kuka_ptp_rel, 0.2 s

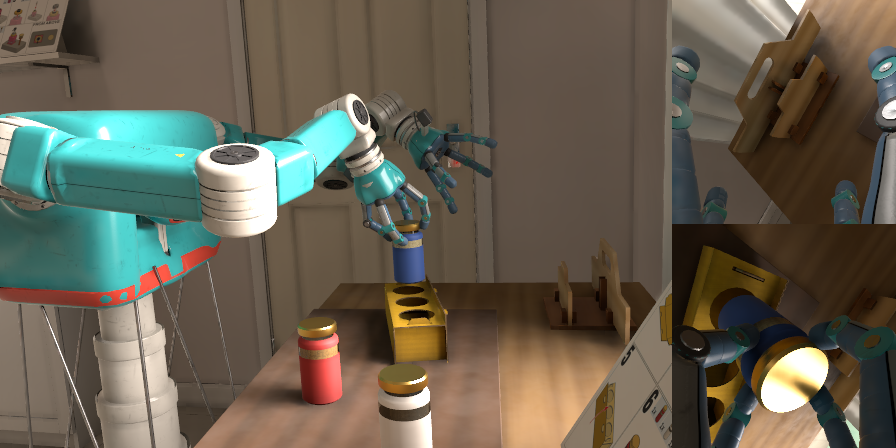R joints 81 22 -56 91 -120 84 -93, 517 46 173, 38 30 -88, 92 -19 34, 48, tips 0 -30 123, 30 0 122, 0 31 123, -31 0 123. L joints 63 45 -37 103 -134 70 -55, 623 151 245, 74 -33 -58, -41 -91 -1, 126, tips 0 72 123, 72 0 123, 0 -73 123, -68 0 126. Torso joints 367. Base. Camera 659 -994 364, -24 96 -16, 97 23 -7

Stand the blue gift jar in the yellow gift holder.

R: PTP_REL {A1 -0.32, A2 -0.51, A3 -0.95, A4 -0.78, A5 -0.19, A6 -0.16, A7 -0.22}
R: GRIP(33.5)
L: PTP_REL {A1 0.05, A2 -0.05, A3 -0.03, A4 0.01, A5 -0.04, A6 0.06, A7 0.04}
L: GRIP(125.6)
